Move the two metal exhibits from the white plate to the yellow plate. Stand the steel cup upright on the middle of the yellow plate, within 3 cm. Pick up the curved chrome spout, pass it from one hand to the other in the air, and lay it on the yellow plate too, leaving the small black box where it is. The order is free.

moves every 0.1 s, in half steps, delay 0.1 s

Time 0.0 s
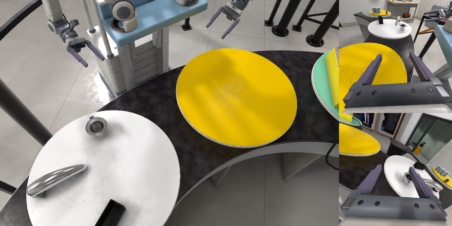C559 R425700432571523433442465427080e397614480 L558697478436539434425484564080e571605531

hold
R498502493503502497500
R494504479506508493500
R487508459510514486500
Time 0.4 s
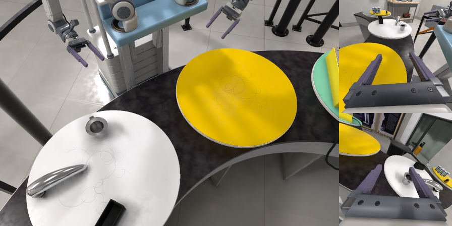C559 R425700432570523433441466427080e397614480 L558697478436539434425484564080e571605531

R481510438516522482500
R476514424520528475500
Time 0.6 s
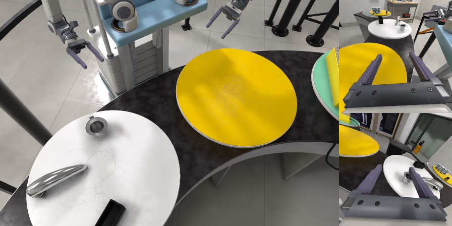C559 R424700429569522431438469428080e397614478 L558697478436539434425484564080e571605531

R473514415522532473500
R471516412523534471500
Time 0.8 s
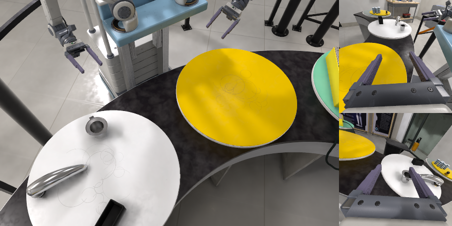C559 R422701422564522427429480432080e396617473 L558697478436539434425484564080e571605531

R470516410523534471500
R469518412524534469500
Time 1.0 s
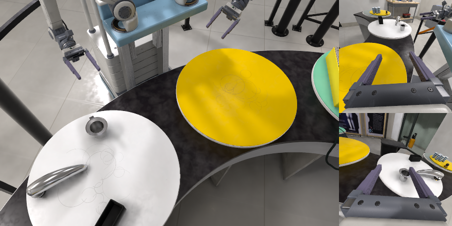C559 R420702416560521423424487436080e396617471 L558697478436539434425484564080e571605531

R469518412524534469500
R469518412524534469500
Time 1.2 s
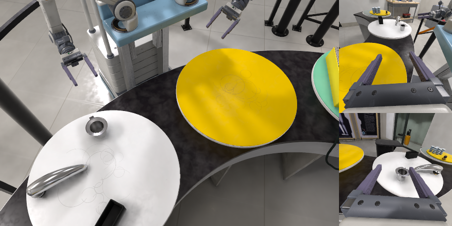C559 R417704409555522419418498443080e397618467 L558697478436539434425484564080e571605531

R469518412525534472500
R469518412525534472500
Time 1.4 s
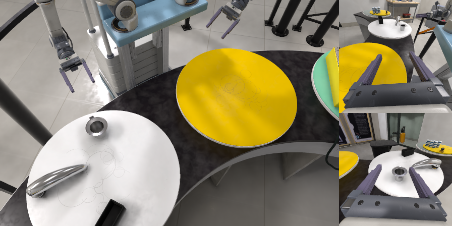C559 R415705401549523416413509452080e398619464 L558697478436539434425484564080e571605531

R469520412525534472500
R469520412524534469500
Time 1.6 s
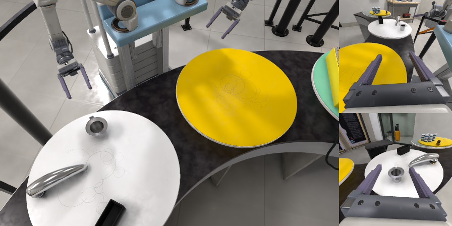C559 R412707394543525413410520461080e400620460 L558697478436539434425484564080e571605531

R469520412524534469496
R469518414523534471500
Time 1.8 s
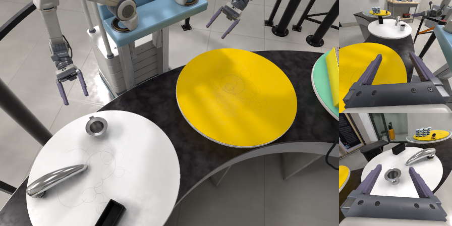C559 R410709387537528411409530471080e402620456 L558697478436539434425484564080e571605531

R471518414523534471500
R471518414523532471500
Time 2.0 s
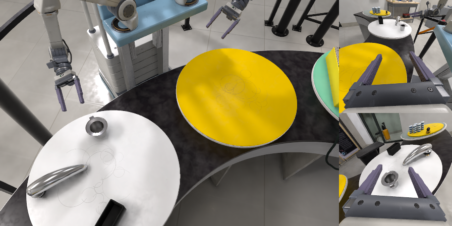C559 R407710380531531410410540482076e404621453 L558697478436539434425484564080e571605531

R471520414524532469500
R471520414525534472500
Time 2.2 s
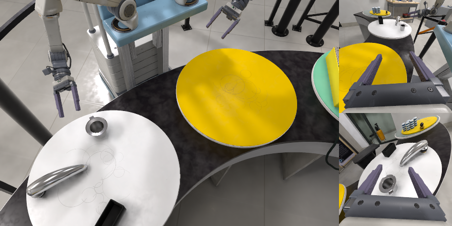C559 R405712372526534410412548493076e407622449 L558697478436539434425484564080e571605531

R471520414525534472500
R471520414525534472500
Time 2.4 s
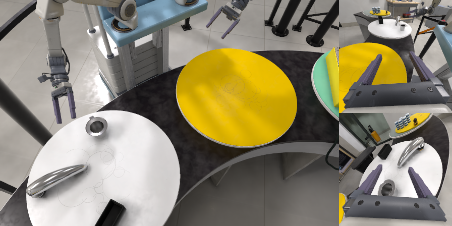C559 R402714365521538410417556504076e409623446 L558697478436539434425484564080e571605531

R470520416523534471500
R472522417524534469500
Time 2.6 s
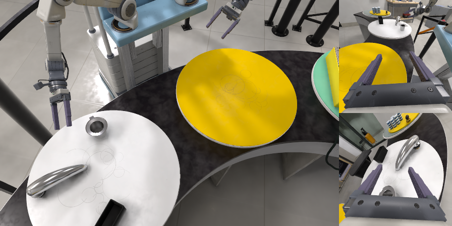C559 R400715358516543411423561516076e412624443 L558697478436539434425484564080e571605531

R472522417523534471500
R472528411525534472500
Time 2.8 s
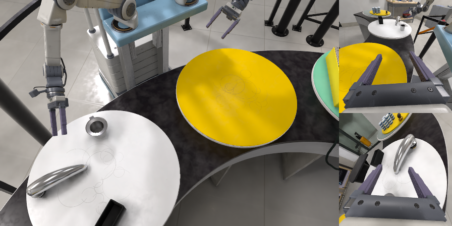C559 R398717351511548413430566527076e413625440 L558697478436539434425484564080e571605531

R474534403525532472500
R477544402522530475500
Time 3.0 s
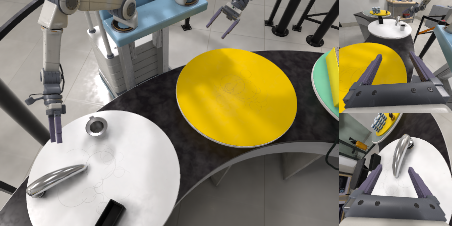C559 R395719344508553415439570538076e415628437 L558697478436539434425484564080e571605531

R482552405516524480500
R489552422510516488500
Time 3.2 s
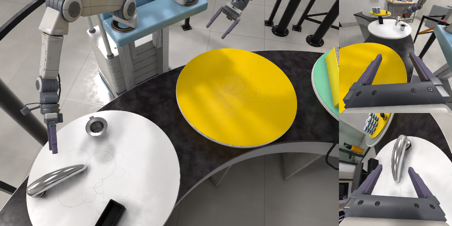C559 R393723336505558419448571548076e416633433 L558697478436539434425484564080e571605531

R494544442504508493500
R498530464
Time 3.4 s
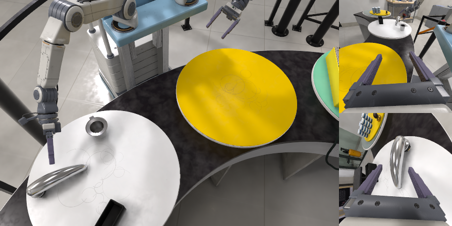C559 R392727329503561421455571553076e416640429 L558697478436539434425484564080e571605531

R500518479
R500510487
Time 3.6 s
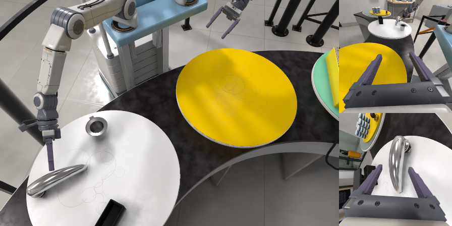C559 R392731325503561421456572554076e416646426 L558697478436539434425484564080e571605531

hold
R501502498
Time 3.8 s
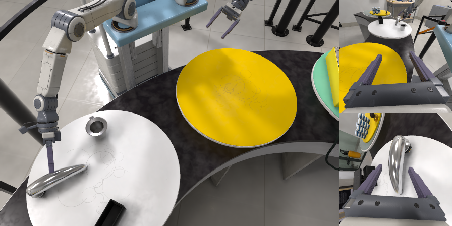C559 R392731324503561421456572554076e416647426 L558697478436539434425484564080e571605531

hold
hold
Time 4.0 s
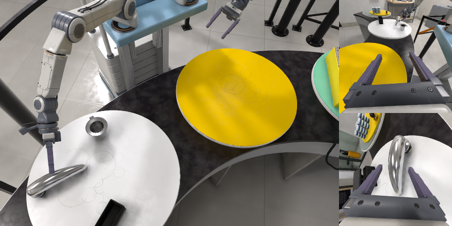C559 R392732323503561421456572554076e416647426 L558697478436539434425484564080e571605531

hold
R500510487
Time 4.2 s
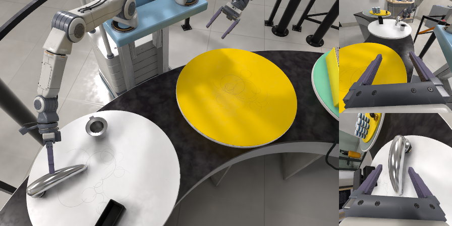C559 R392731323503561421456572554076e416647426 L558697478436539434425484564080e571605531

R499522475502498501500
R500534458
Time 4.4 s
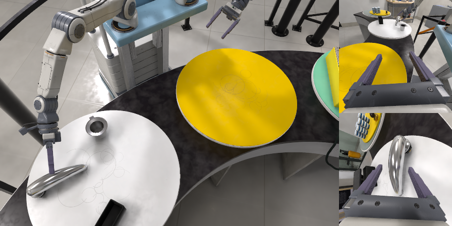C559 R392732323503561421456572554076e416648425 L558697478436538434425484564080e571605531

R499538452
R500534456500498500500
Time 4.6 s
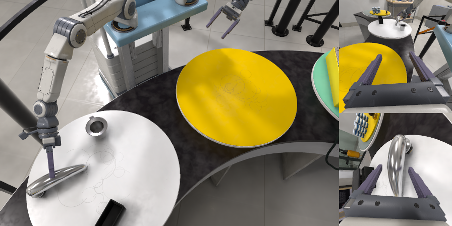C559 R392736318504562422456571554076e416655423 L558697478436539434425484564080e571605531

R501526467
R500516479
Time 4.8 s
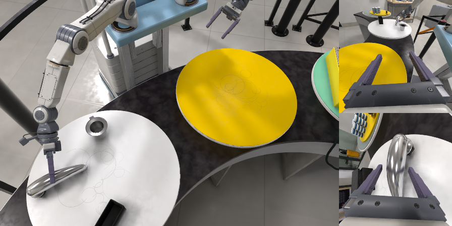C559 R392739315504562422455571554076e416661422 L558697478436539434425484564080e571605531

R500508487
hold
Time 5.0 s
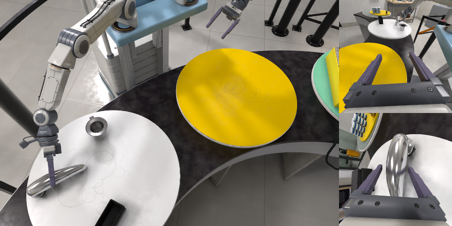C559 R392739314505562422455571554076e416662421 L558697478436539434425484564080e571605531

hold
hold
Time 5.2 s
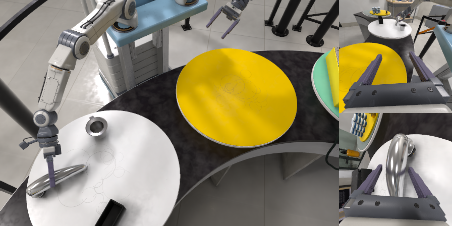C559 R392740313504562422455571554076e416664421 L558697478436539434425484564080e571605531

R500500500499500502460
R500500500500500500460
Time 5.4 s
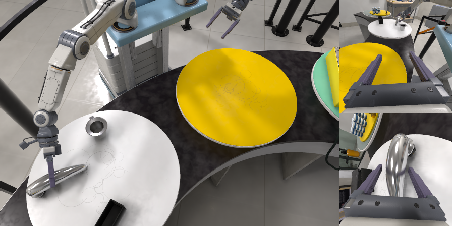C559 R392740313504562422455571554075e416664421 L558697478436539434425484564080e571605531

R500500500500500500460
R500500500500500500490
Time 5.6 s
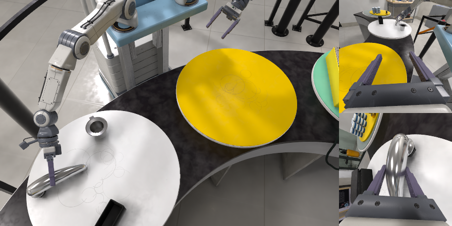C559 R392740313504562422455571554051e416664421 L558697478436539434425484564080e571605531

R500496500500500500490
R503478503500500500490
R505456504
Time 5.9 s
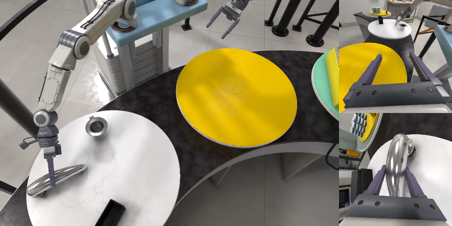C559 R392740313504562422455571554051e416664421 L558697478436539434425484564080e571605531

R508422507
R510402507
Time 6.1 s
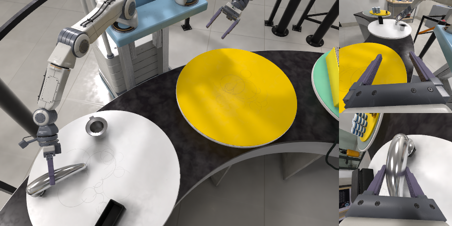C559 R393736314504562422455571554051e417661421 L558697478436539434425484564080e571605531

R510404509
R508420507
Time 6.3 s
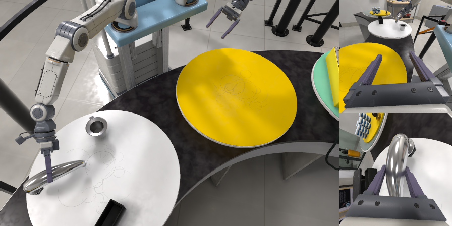C559 R393728314504562422455571554051e417655422 L558697478436539434425484564080e570605531

R505446506
R503466503
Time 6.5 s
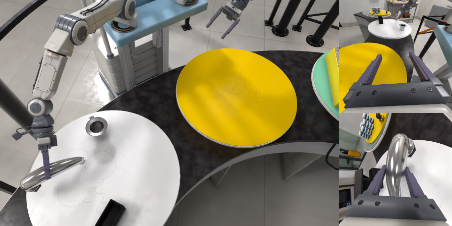C559 R394722315504562422455571554051e418649424 L558697478436539434425484564080e571605531

hold
hold
